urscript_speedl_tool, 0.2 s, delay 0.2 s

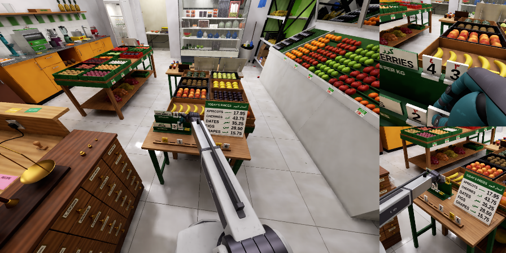R -82 708 803, -54 84 6, 12 1 99, 1, tips 15 39 122, 23 56 121, 6 55 123, -8 29 65, -17 31 57. Base. Camera 838, 0 68 73, 100 0 0

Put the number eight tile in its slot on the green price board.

speedl(in_tool([-0.002, 0.004, 0.000, 0.00, 0.00, 0.00]), a=5)
rq_move(255)
set_thumb([0.000, 0.000, 0.000])
set_index([0.000, 0.000, 0.000])
set_middle([0.000, 0.000, 0.000])
set_ring([0.000, 0.000, 0.000])
set_little([0.000, 0.000, 0.000])
set_base([0.000, 0.000, 0.00])
